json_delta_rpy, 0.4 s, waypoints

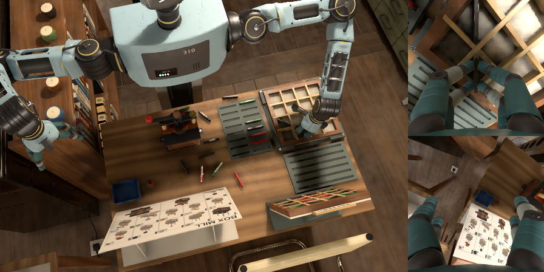R 286 -393 353, 0 0 -100, -50 87 0, 112, tips 19 -66 131, 19 66 131, -19 66 131, -19 -66 131. L 301 428 40, -6 -7 -100, -70 71 -1, 0, tips 18 8 130, 19 -8 131, -19 -8 130, -19 8 130. Base. Camera 686 -37 1232, -35 6 -93, 23 97 -2

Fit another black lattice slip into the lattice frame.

{"right": {"position": {"x": -0.1, "y": 0.1, "z": 0.0}, "ring": {"ring_x": 0.0, "ring_y": 0.1, "ring_z": 0.0}}, "left": {"position": {"x": -0.2, "y": -0.5, "z": -4.3}, "rotation": {"roll": 2.9, "pitch": -3.3, "yaw": -0.1}, "thumb": {"thumb_x": 0.3, "thumb_y": -26.7, "thumb_z": -17.5}, "index": {"index_x": 0.0, "index_y": 40.0, "index_z": -35.4}, "middle": {"middle_x": 0.0, "middle_y": 40.2, "middle_z": -35.3}, "ring": {"ring_x": 0.0, "ring_y": -40.0, "ring_z": -34.4}}, "base": {"forward": -0.1, "left": 0.1, "turn_left": 0.0}}
